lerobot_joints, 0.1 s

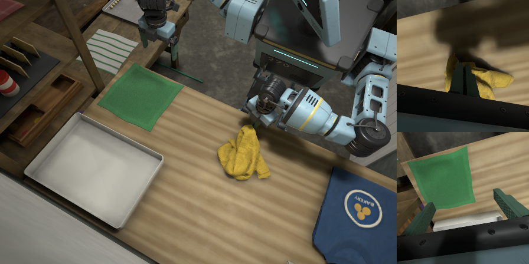R joints 26 118 21 106 121 -96 24, 401 -443 295, 1 1 -100, 0 100 1, 110. L joints 123 11 -89 110 90 -89 75, 398 -27 103, 5 -2 -100, 41 91 0, 3. Torso joints 361. Base. Camera 961 -24 991, -43 -18 -89, -47 88 4
{"right_j1.pos": 26.5, "right_j2.pos": 117.6, "right_j3.pos": 20.6, "right_j4.pos": 105.8, "right_j5.pos": 121.1, "right_j6.pos": -95.9, "right_j7.pos": 23.7, "right_grip.pos": 100, "left_j1.pos": 123.2, "left_j2.pos": 11.1, "left_j3.pos": -89.3, "left_j4.pos": 109.6, "left_j5.pos": 89.9, "left_j6.pos": -89.3, "left_j7.pos": 74.5, "left_grip.pos": 3, "t1.pos": 360.8, "forward.pos": 0.0, "left.pos": 0.0, "turn_left.pos": 0.0}

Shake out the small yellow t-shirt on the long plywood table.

{"right_j1.pos": 23.8, "right_j2.pos": 118.1, "right_j3.pos": 20.8, "right_j4.pos": 105.3, "right_j5.pos": 121.2, "right_j6.pos": -95.2, "right_j7.pos": 23.3, "right_grip.pos": 100, "left_j1.pos": 120.1, "left_j2.pos": 11.1, "left_j3.pos": -88.4, "left_j4.pos": 109.2, "left_j5.pos": 88.6, "left_j6.pos": -90.3, "left_j7.pos": 73.9, "left_grip.pos": 0, "t1.pos": 385.5, "forward.pos": 0.0, "left.pos": 0.0, "turn_left.pos": 0.0}
